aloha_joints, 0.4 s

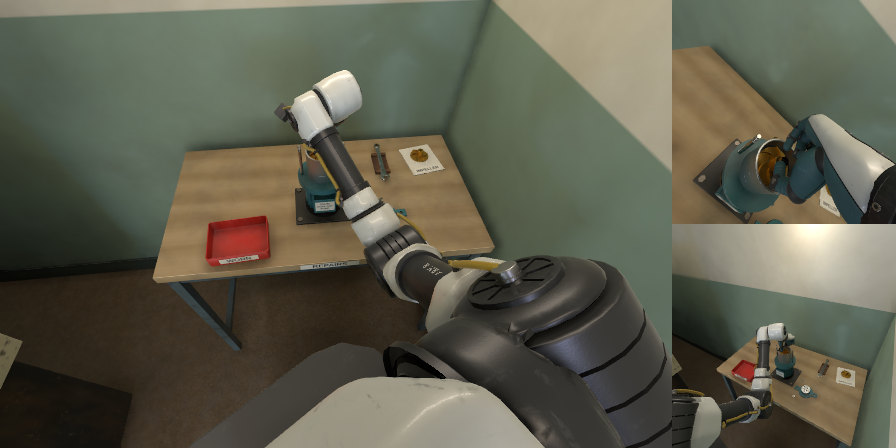R joints 31 18 90 6 -85 17, 572 -375 218, 0 0 -100, 94 -34 0, 9, tips 19 29 108, 18 63 108, 6 43 74, -10 40 66, -22 39 60. Torso joints 418. Base. Head -36 54. Camera 55 -45 732, 47 -35 -81, -59 -81 0
[0.540, 0.312, 1.568, 0.104, -1.487, 0.299, 0.10, 0.019, 0.029, 0.108, 0.018, 0.063, 0.108, 0.006, 0.043, 0.074, -0.010, 0.040, 0.066, -0.022, 0.039, 0.060, 0.418, 0.000, 0.000, 0.000, -0.630, 0.934]

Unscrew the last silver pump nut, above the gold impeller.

[0.487, 0.403, 1.616, 0.188, -1.481, 0.318, 0.07, 0.018, 0.031, 0.107, 0.018, 0.063, 0.108, 0.006, 0.043, 0.074, -0.010, 0.040, 0.066, -0.021, 0.039, 0.060, 0.418, 0.000, 0.000, 0.000, -0.630, 0.934]
